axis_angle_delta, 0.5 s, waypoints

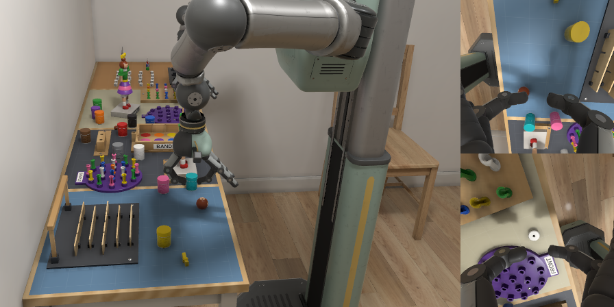R 318 -626 49, -5 2 -100, -96 26 5, 28, tips 0 -23 129, 23 102 129, 0 22 130, -23 103 129. L 379 165 112, 0 0 -100, 100 -3 0, 24, tips 0 22 129, 23 -103 129, 0 -20 130, -23 -100 132. Base. Camera 479 1218 723, -16 -88 -44, -99 16 5

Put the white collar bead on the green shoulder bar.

right position: 0.3 0.2 -4.9; gripper: 2.8; thumb: 0.0 0.0 0.0; index: 0.0 0.0 0.0; middle: 0.0 0.0 0.0; ring: 0.0 -0.1 0.0
left position: 0.0 0.0 0.0; gripper: 2.4; thumb: 0.0 0.0 0.0; index: 0.0 -0.1 0.0; middle: 0.0 0.0 0.0; ring: 0.0 -0.4 -0.3
base: 0.0 0.0 0.0
